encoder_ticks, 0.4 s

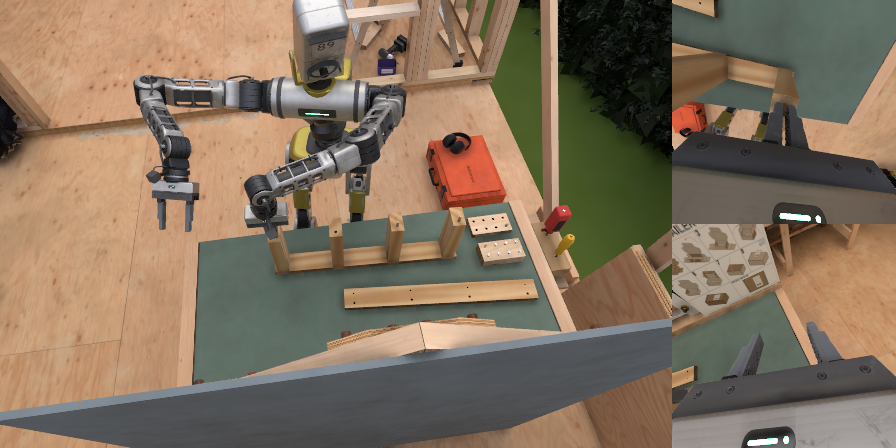R joints 136 70 -123 114 71 -57 49, 533 -330 342, 78 0 -62, 0 -100 0, 62. L joints 111 -9 -104 52 117 -89 70, 486 -85 261, 0 -1 -100, 19 -98 1, 6. Torso joints 471. Base. Camera 1075 206 1317, -51 -9 -85, -11 99 -4
3600,2849,649,3340,2854,1402,2610,62,3309,1941,865,2644,3379,1034,2843,6,471,0,0,2048

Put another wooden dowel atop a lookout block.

3600,2849,650,3340,2854,1402,2610,62,3304,1941,863,2648,3376,1038,2846,0,471,0,0,2048
